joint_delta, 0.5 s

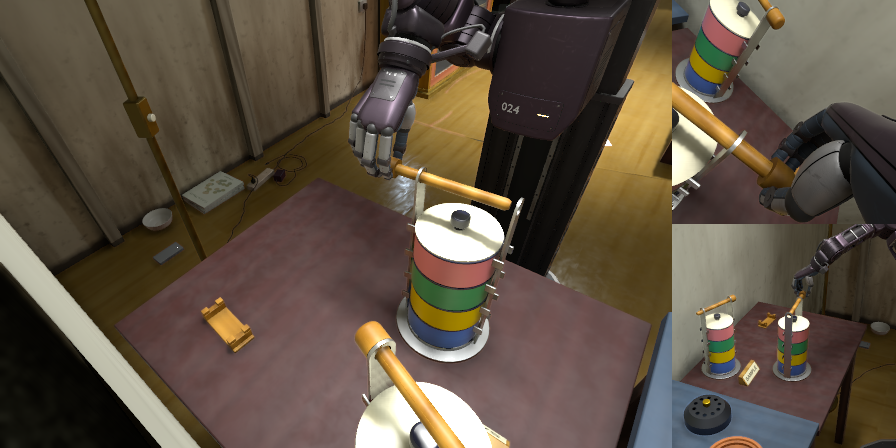R joints 138 27 -123 105 95 -58 70, 516 -53 276, -3 1 -100, 100 7 -2, 20, tips 12 22 105, 18 55 105, 3 55 106, -10 50 102, -23 52 92. Torso joints 533. Base. Camera 882 184 564, -54 -51 -67, -64 77 -7

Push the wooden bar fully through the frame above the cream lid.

R515524484674167496799485t503516496i500491497m500494498r500500500l500500500 B500500500
